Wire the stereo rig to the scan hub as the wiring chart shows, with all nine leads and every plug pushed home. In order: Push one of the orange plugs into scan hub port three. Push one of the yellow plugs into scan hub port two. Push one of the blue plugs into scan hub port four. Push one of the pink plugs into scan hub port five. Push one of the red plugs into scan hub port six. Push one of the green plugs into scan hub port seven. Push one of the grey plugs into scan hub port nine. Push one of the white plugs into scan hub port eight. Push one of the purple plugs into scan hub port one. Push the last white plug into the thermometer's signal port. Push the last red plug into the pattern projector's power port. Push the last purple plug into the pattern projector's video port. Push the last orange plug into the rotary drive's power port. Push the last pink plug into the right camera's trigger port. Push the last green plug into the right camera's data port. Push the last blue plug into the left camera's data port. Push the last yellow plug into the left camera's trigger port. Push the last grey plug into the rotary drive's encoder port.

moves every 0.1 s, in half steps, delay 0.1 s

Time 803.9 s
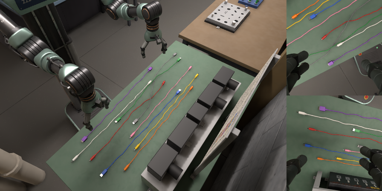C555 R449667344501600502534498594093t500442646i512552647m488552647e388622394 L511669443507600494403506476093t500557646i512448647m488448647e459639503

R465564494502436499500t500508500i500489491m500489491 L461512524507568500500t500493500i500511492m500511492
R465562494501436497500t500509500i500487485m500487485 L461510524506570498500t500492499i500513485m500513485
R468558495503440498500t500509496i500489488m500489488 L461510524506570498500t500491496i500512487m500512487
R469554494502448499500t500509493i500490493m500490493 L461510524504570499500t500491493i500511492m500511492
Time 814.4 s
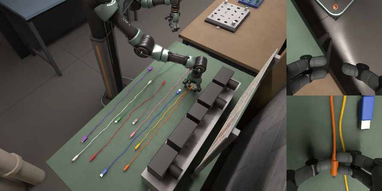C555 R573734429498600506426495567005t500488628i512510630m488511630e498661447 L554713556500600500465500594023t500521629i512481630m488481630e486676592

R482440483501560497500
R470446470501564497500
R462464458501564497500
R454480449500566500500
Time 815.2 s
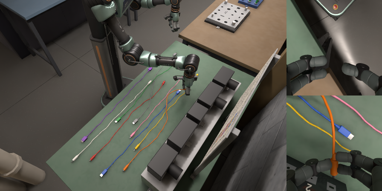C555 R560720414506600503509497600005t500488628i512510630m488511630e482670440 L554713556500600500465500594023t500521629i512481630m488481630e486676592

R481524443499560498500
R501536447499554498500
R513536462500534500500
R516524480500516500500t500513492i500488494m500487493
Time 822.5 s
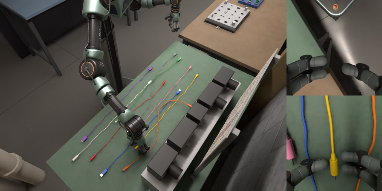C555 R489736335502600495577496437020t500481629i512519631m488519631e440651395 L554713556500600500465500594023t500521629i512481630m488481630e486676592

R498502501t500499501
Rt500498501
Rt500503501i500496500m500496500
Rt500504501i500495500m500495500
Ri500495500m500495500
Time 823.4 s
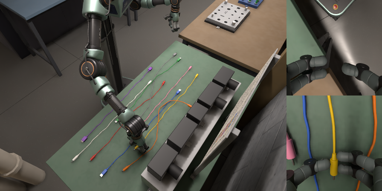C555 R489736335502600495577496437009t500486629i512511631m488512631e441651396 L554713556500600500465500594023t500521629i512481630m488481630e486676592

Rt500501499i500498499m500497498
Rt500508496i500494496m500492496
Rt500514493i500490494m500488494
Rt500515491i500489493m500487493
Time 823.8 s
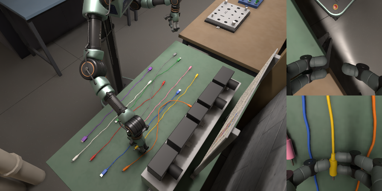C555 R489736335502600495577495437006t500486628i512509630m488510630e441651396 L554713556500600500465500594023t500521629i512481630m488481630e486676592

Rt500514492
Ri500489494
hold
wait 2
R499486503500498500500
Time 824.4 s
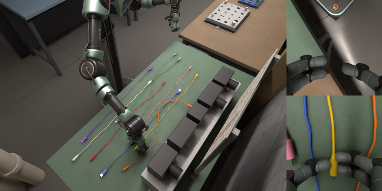C555 R489736335502600495577495437005t500487628i512509630m488510630e441651396 L554713556500600500465500594023t500521629i512481630m488481630e486676592

R501466504500496500500
R509434513499490498500
R522414529499480498500
R546432558500464500500
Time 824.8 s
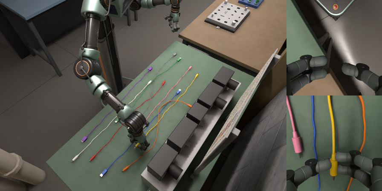C555 R491726337503600494581495442005t500488628i512509630m488510630e436647394 L554713556500600500465500594023t500521629i512481630m488481630e486676592

R570464583501454502500
R582484594501446502500
R584494593501442502500
R580498591501440502500
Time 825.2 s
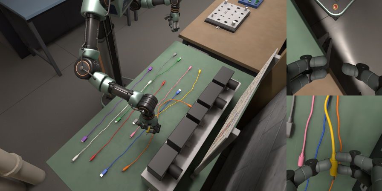C555 R506720354503600496597496474005t500488628i512509630m488510630e435649395 L554713556500600500465500594023t500521629i512481630m488481630e486676592

R578498592500440500500
R577498593500442500500
R579496594500440500500
R581496593498440501500
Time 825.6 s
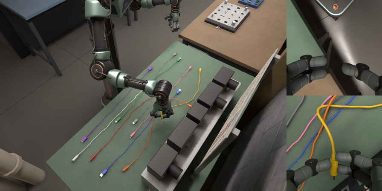C555 R524720374504600498598496520005t500488628i512509630m488510630e447662407 L554713556500600500465500594023t500521629i512481630m488481630e486676592

R580498591498442501500
R577498590500442500500
R578498592500442500500
R582500594498450501500
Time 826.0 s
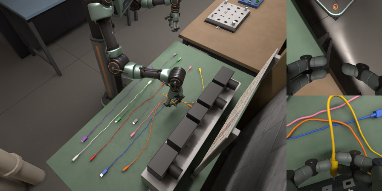C555 R542719394504600499579497561005t500488628i512509630m488510630e464670422 L554713556500600500465500594023t500521629i512481630m488481630e486676592

R584506590498458501500
R585522563499472498500
R579540532499484498500
R553538503
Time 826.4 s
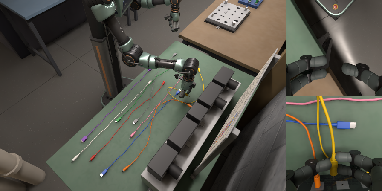C555 R562723410504600500560498580005t500488628i512509630m488510630e483669438 L554713557500600500465500594023t500521629i512481630m488481630e486676592

R528528491502498499500
R509514489
hold
hold
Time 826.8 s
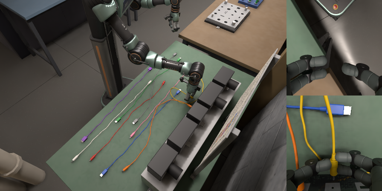C555 R568729409504600500558497581005t500488628i512509630m488510630e491664438 L554713556500600500465500594023t500521629i512481630m488481630e485676592

hold
hold
hold
R504498495
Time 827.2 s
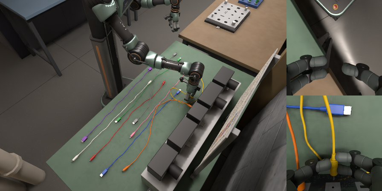C555 R568729409504600500558497581005t500488628i512509630m488510630e491664438 L554713556500600500465500594023t500521629i512481630m488481630e485676592

R508496490
R511496488
R511498491
R511498491
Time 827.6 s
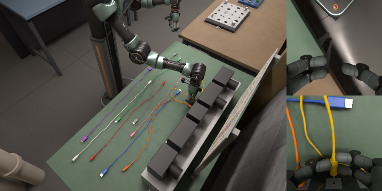C555 R570729407504600500558497581005t500488628i512509630m488510630e493663436 L554713556500600500465500594023t500521629i512481630m488481630e485676592

R509498492
R511496491
R512496489
R516494487
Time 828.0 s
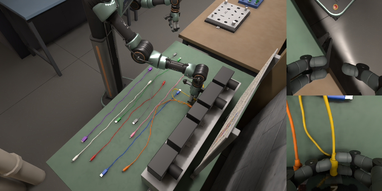C555 R572729405504600501558497581005t500488628i512509630m488510630e496660435 L554713556500600500465500594023t500521629i512481630m488481630e485676592

R517494486
R519492482
R521490481
R518492483
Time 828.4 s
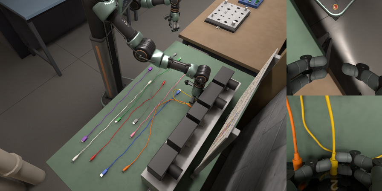C555 R574728404503600501558497581005t500488628i512509630m488510631e499656433 L553713557500600499465500594023t500521629i512481630m488481630e486676592

hold
R512492489
R507494493
R502496496
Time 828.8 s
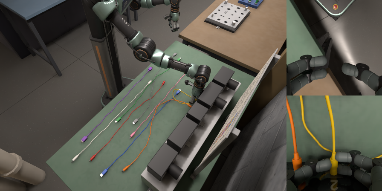C555 R574728404504600501558497581005t500488628i512509630m488510631e500656433 L553713557500600499465501594023t500521629i512481630m488481630e486676592

R500496500
R500496500
hold
hold
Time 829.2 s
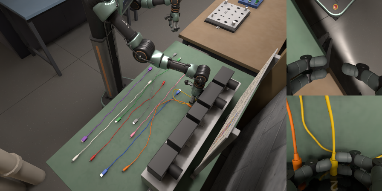C555 R574729404504600500558497581005t500488628i512509630m488510631e498657433 L554713556500600500465500594023t500521629i512481630m488481630e486676592

R500498500t500512493i500490494m500488494
Rt500505497i500497497m500496497
R498496501t500497500i500505499m500504499
R498494501t500494501i500508500m500507500
R493484504t500494501i500509501m500507500
R484474513500498500500i500506501
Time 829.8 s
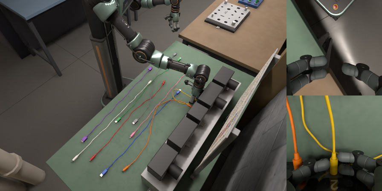C555 R574728404504600500558497581014t500484629i512514630m488515630e498658434 L554713556500600500465500594023t500521629i512481630m488481630e486676592

R467468527500486500500i500502500m500502500
R452466537501470502500
R452474537501452502500
R462484533500438500500t500501500
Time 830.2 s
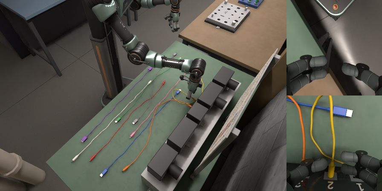C555 R566721410504600501545497589020t500481630i512518630m488518631e491664437 L554713556500600500465500594023t500521629i512481630m488481630e485676592

R470492530503436501500
R471494529503434501500
R472496531501434502500
R473498532501434502500
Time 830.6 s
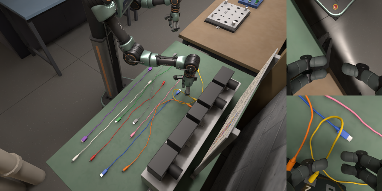C555 R560720416503600504497496600019t500482629i512518630m488518631e484669441 L554713556500600500465500594023t500521629i512481630m488481630e486676592

R478498529500434500500
R479502523500434500500
R486504519503438501500
R488508515501446502500
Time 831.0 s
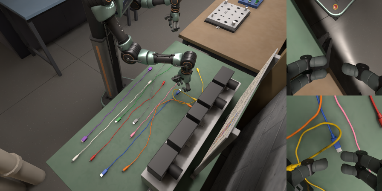C555 R555720422501600505449496586019t500482629i512518630m488518631e481672446 L554713556500600500465500594023t500521629i512481630m488481630e486676592

R491508508500462500500
R495508503500476500500
hold
R500500500500498500500
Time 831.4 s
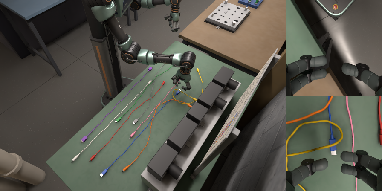C555 R554722424498600505429495570019t500482629i512518630m488518631e480672447 L554713556500600500465500594023t500521629i512481630m488481630e486676592

hold
R498498501
hold
R497504499500498500500
R497514499
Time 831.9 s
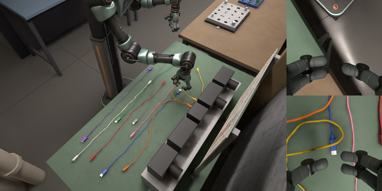C555 R554722424498600505429495570019t500482629i512518630m488518631e480672447 L554713556500600500465500594023t500521629i512481630m488481630e486676592

R497530499500496500500
R496542501500496500500
R493546497
R491544494500498500500
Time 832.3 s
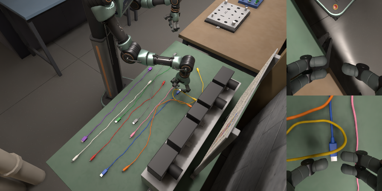C555 R554730424498600505427495568019t500482629i512518630m488518631e480672447 L554713556500600500465500594023t500521629i512481630m488481630e486676592

R491532494
R494518494
hold
hold
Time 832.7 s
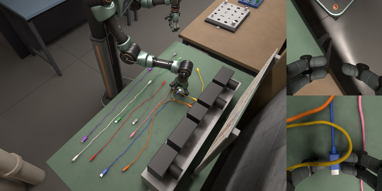C555 R553736423498600505426495567019t500482629i512518630m488518631e479672446 L554713556500600500465500594023t500521629i512481630m488481630e486676592

hold
Rt500504500i500495500m500495500
hold
Rm500495500
Rt500498501i500501500m500498500
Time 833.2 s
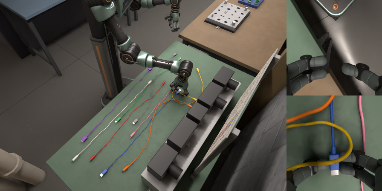C555 R553736423498600505426495567013t500485629i512515630m488514631e479672446 L554713556500600500465500594023t500521629i512481630m488481630e486676592

Rt500502499i500497499m500497499
R497500499t500506496i500494497m500494496
Rt500510495i500491496m500491495
hold
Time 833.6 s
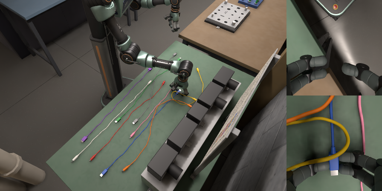C555 R553736423498600505426495567011t500485628i512513630m488513630e479673446 L554713556500600500465500594023t500521629i512481630m488481630e486676592

hold
Ri500492497
hold
Rt500509495
hold
R501498504
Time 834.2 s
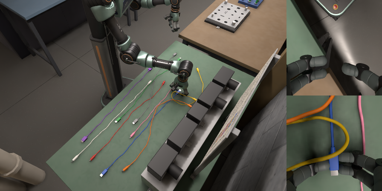C555 R553736423498600505426495567010t500486628i512512630m488512630e479672446 L554713556500600500465500594023t500521629i512481630m488481630e486676592

R507496510
R518494519502498499500
R528492532500494500500
R539492544499492498500
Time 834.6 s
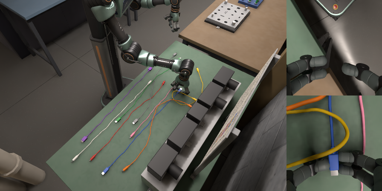C555 R555736426498600506426494567010t500486629i512512630m488512630e481672447 L554713556500600500465500594023t500521629i512481630m488481630e486676592

R543494550499492498500
R543496550500492500500
R540500545500494500500
R533502538500494500500
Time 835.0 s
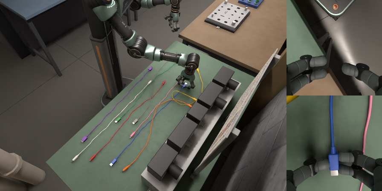C555 R565735436497600505422495562010t500486629i512512630m488512630e489668453 L554713556500600500465500594023t500521629i512481630m488481630e486676592

R521502524
R509500511
hold
R498498501501500497500
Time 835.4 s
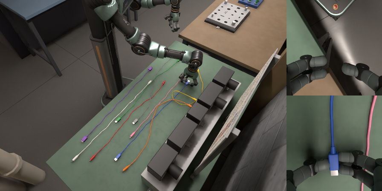C555 R569736441497600505420495560010t500486629i512512630m488512630e494665456 L554713556500600500465500594023t500521629i512481630m488481630e486676592

hold
hold
Rt500505497i500496498m500496498
R497496499t500499500i500499500m500499500
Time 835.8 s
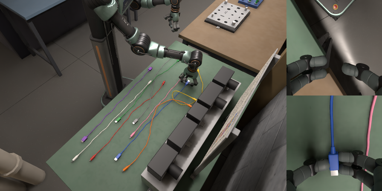C555 R569736441498600505420495560010t500486629i512512630m488512630e494665456 L554713556500600500465500594023t500521629i512481630m488481630e485676592

Rt500498500i500501500m500501500
R497494499t500497500i500503500m500503500
R498484501t500497500i500504500m500504500
R496468498500504500500t500496500i500505500m500505500
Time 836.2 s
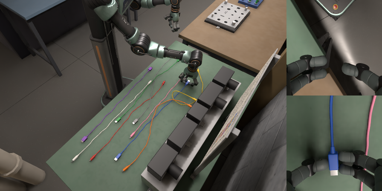C555 R569735441498600505420495560015t500482629i512515630m488514630e494665456 L554713556500600500465500594023t500521629i512481630m488481630e486676592

R487442487500512500500t500498500i500504500
R474424472500522500500
R449438442500538500500
R427470419501552502500m500501500
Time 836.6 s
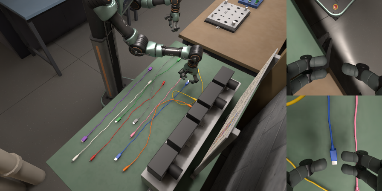C555 R566722437499600505429496570022t500480629i512519631m488519630e491667456 L554714557500600499465500594023t500521629i512481630m488481630e486676592

R420490412501560502500
R425498416501566502500
R432500423501570502500
R434500426500570500500
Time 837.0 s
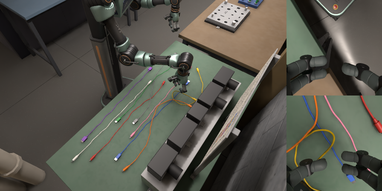C555 R549720418501600506469495595022t500480629i512519631m488519630e477673444 L554713556500600500465500594023t500521629i512481630m488481630e486676592

R435500428500570500500
R435500428500570500500
R434500426500570500500
R434500426500570500500
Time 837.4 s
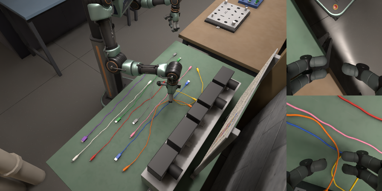C555 R535720402504600504521495598022t500480629i512519631m488519630e461673429 L554713556500600500465500594023t500521629i512481630m488481630e486676592

R435500428500572500500
R433500429500572500500
R433500429500570500500
R436500430500570500500
